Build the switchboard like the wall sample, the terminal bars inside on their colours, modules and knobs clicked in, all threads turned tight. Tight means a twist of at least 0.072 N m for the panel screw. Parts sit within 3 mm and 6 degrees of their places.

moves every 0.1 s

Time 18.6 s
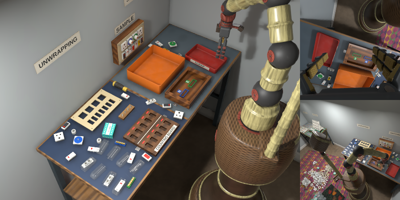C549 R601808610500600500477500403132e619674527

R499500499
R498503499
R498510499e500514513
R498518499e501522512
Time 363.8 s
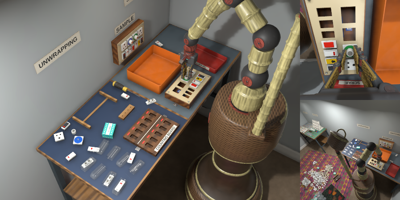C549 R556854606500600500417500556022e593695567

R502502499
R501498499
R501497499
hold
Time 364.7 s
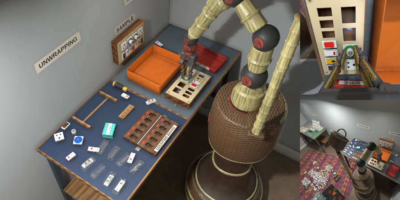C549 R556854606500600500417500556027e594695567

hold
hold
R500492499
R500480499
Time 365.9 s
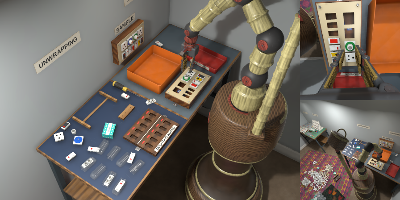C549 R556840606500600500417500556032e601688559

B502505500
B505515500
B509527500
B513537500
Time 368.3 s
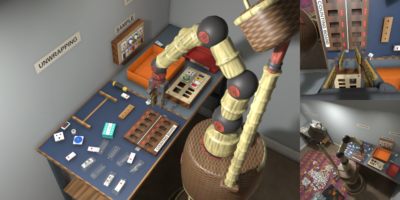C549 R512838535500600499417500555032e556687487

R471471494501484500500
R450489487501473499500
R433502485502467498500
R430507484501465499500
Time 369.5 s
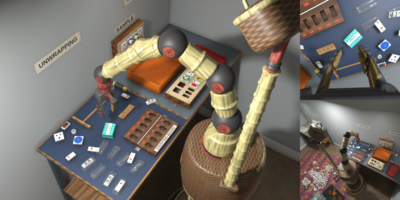C549 R443835519497600504424501434055e519701485

R432508484501465502500
R432508484501464503500
R432509484501464503500
R432508484500464503500
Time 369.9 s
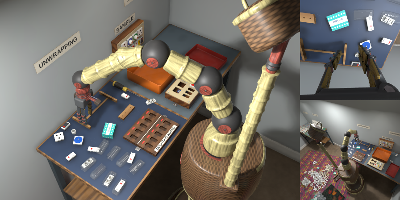C549 R416838513494600503464501407055e503713484

R431508483500464503500
R432510484500465503500
R436519485500465503500
R444529487500467503500
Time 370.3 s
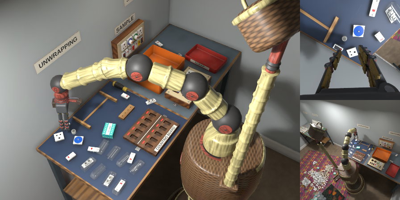C549 R390842506491600499512500401055e488731483

R463537491500475502500
R481537495499485502500
R494525498499493502500
R498510500500498502500
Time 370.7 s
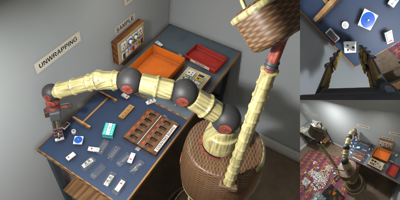C549 R380855504491599496537499407055e480747483

hold
hold
hold
hold
hold
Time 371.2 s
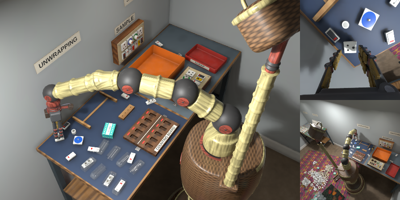C549 R380855504489599496536500407055e480747483

R499503499
hold
hold
R499500499
hold
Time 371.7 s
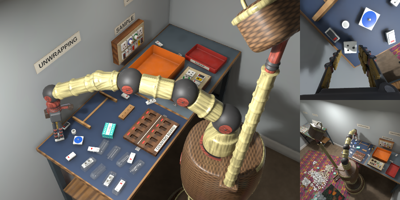C549 R380856504489599496536500407055e480747483

hold
R501510499
R502519499500501499500
R502524499
R499518499
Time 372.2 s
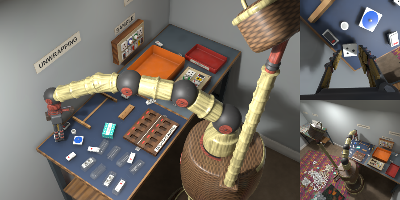C549 R380861504490599496536500407055e479751484

R499510499
hold
hold
hold
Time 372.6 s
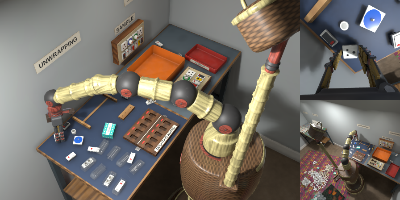C549 R380864504490599496536500407055e478752484

R499501499
R499501499500500500460
R499501499500500500460
R500500499500500500460
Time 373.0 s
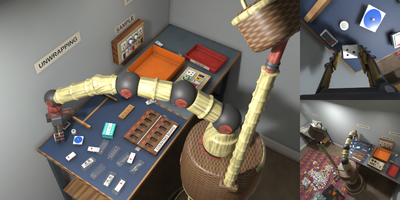C549 R380864504490599496536500407055e478752484

hold
R500500499500500500460
R500501499500500500460
R500501499500500500490
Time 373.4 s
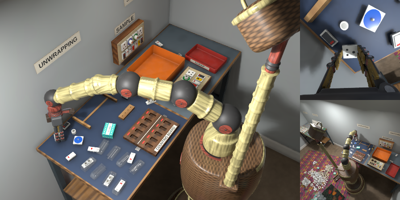C549 R380864504490599496536500407047e478752484

R500501499500500500490
R500501499500500500490
hold
R501492499
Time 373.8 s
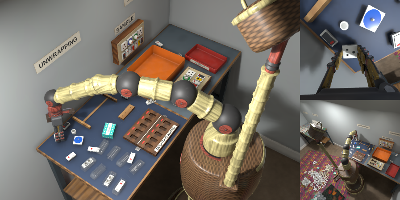C549 R380864504490599496536500407047e478752484

R502475500500501500500
R504455502500506500500
R509441504500513500500
R522444508500520499500
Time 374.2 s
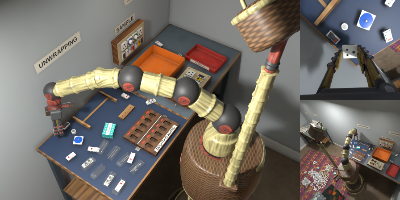C549 R382849505489599496528500404047e482741483

R537456516500524499500
R552476523500526499500
R559490528500526499500
R561499529500526499500
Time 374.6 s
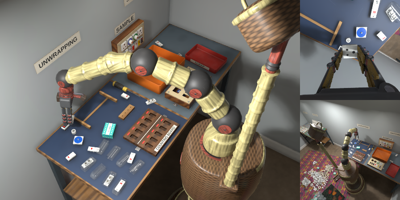C549 R400836513488599500494499400047e496720485

R560502529500526499500
R560502529500525498500
R560501529500525498500
R560501529500526498500
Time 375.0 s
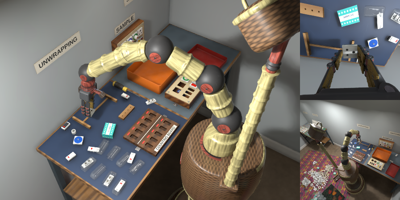C549 R425836525489599504459499409047e510708489

R561502529501526499500
R560502529501526499500
R560502529500526499500
R560501530500526498500
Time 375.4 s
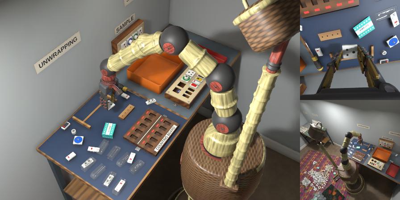C549 R449837537491599507429499429047e524701492

R560501530500525498500
R560501529500525499500
R560501529500526499500
R560502529501526499500
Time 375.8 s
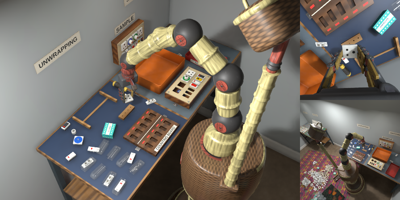C549 R474837549494599509409498458047e536695496

R560501530501526498500
R560501530500526498500
R560501530500526499500
R560502529501526499500
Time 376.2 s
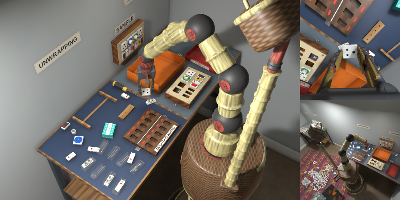C549 R498837561498600510400499493047e547693499

R560501529501525499500
R560500529501525498500
R560500530500526498500
R558507529500526498500
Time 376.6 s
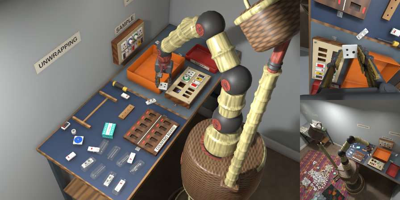C549 R523837573502600510404499528047e556692503

R554517528500525499500
R541528522501521499500
R522535514501514499500
R507531506501507498500
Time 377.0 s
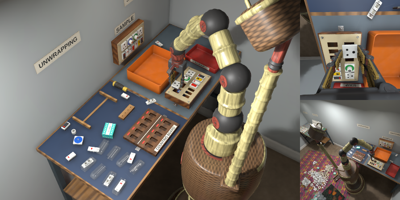C549 R540847582505600508416499554047e560697513

R500517502
hold
hold
hold
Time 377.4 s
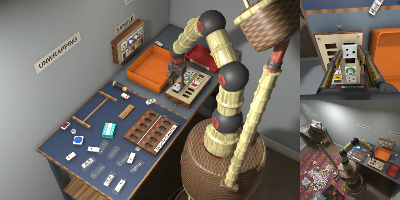C549 R541851583506599509417500556047e559699515

R499503498501499500500
R499505498
R499505497501499500500
R499504498
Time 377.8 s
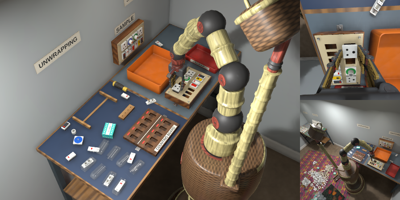C549 R541852582506599510417499555047e559699515

R499505498
R499505499
R498503499500500500500
hold
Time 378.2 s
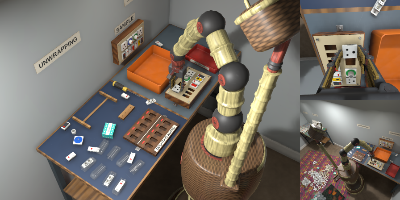C549 R541854582505599510417499555047e559700516

R499500499
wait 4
R498500499
hold
hold
hold
R498502499
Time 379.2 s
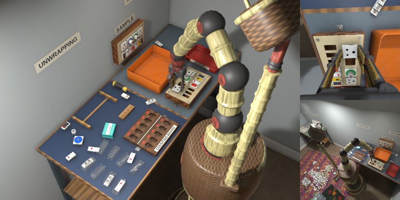C549 R541854582505599510417499555047e559700516

R498505499
R498507499
R499507499
R499507499
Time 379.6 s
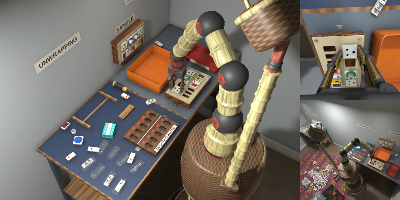C549 R541856582505599510417499555047e558701517

R499508498
R499511498
R499513498
R499514498
